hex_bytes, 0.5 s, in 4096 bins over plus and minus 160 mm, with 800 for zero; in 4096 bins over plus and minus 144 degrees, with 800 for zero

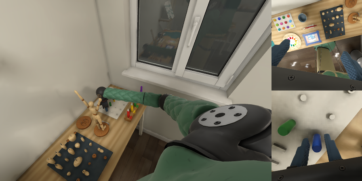R -261 836 633, 0 100 0, 34 0 -94, 33. L -545 101 134, 0 100 0, 80 0 60, 110. Base. Head -37 43. Camera 1652, 0 69 72, 100 -1 0

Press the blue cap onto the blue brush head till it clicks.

7FB8017BA800800800FFF800800800800800800000800800800800800
